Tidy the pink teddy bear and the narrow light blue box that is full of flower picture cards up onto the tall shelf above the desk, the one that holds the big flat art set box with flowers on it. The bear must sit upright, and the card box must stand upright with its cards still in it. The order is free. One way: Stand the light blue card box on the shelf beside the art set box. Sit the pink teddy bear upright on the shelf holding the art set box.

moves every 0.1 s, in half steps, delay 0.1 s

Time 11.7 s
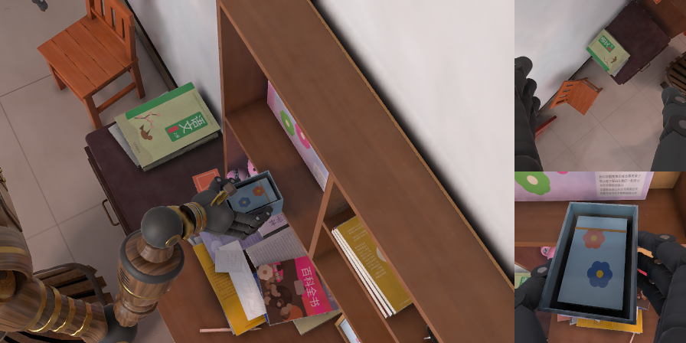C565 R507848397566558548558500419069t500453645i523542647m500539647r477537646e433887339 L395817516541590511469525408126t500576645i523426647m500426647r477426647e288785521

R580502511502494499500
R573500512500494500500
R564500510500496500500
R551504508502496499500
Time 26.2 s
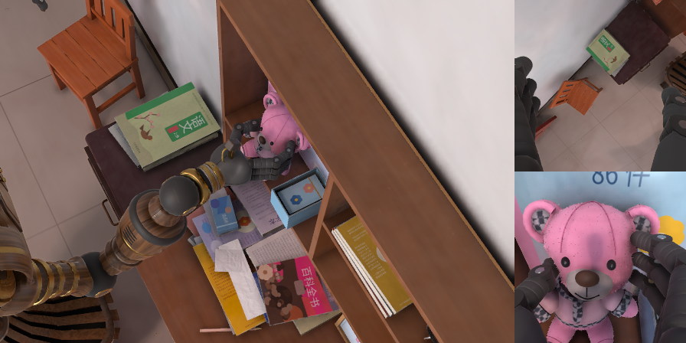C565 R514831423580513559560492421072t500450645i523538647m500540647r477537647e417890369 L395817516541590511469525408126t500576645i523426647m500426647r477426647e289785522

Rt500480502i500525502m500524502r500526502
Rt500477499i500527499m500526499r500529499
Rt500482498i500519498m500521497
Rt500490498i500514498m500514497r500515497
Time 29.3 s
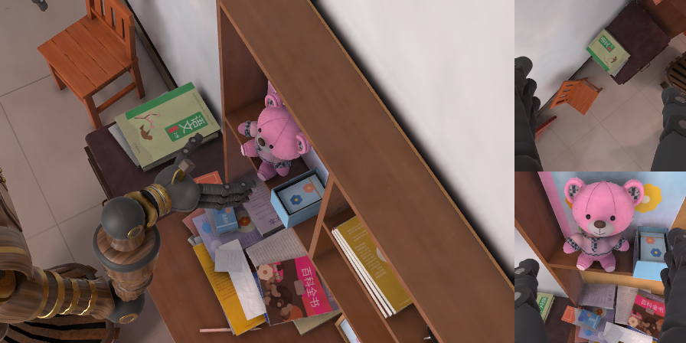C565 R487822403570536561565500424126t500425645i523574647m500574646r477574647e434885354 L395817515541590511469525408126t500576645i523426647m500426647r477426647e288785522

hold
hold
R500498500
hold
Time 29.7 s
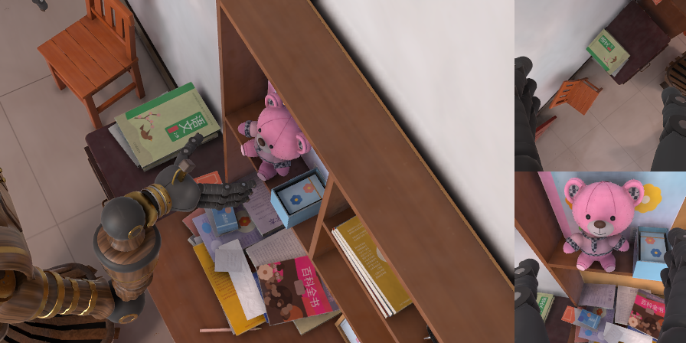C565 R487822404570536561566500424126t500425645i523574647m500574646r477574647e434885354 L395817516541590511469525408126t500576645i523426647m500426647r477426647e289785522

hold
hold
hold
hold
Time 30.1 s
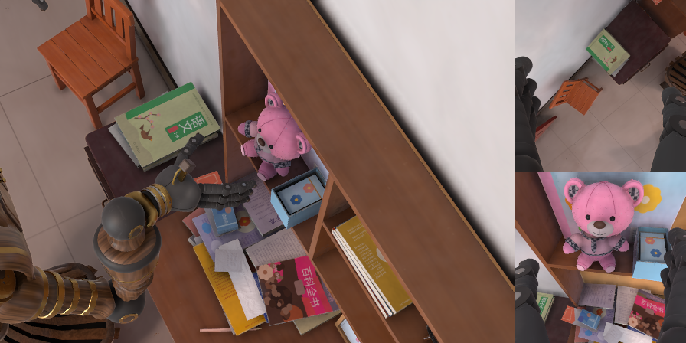C565 R487822404570536561566500424126t500425645i523574647m500574646r477574647e434885354 L395817516541590511469525408126t500576645i523426647m500426647r477426647e289785522

hold
hold
hold
hold
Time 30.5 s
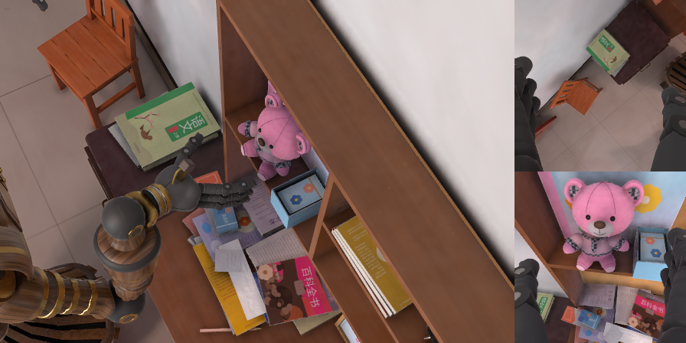C565 R487822404570536561566500424126t500425645i523574647m500574646r477574647e434885354 L395817516541590511469525408126t500576645i523426647m500426647r477426647e289785522

done
